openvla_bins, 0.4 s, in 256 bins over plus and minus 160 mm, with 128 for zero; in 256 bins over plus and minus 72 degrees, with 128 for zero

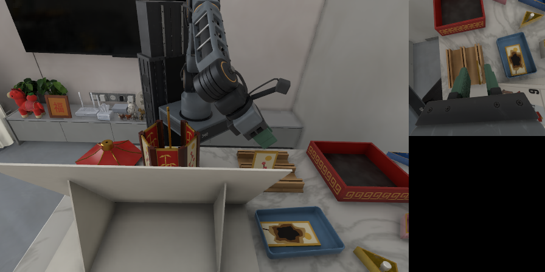R 150 1 519, 67 61 41, 1 55 -84, 30. Base. Camera 462, 4 -83 -56

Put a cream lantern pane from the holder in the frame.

133 142 138 129 129 128 83 128 128 128
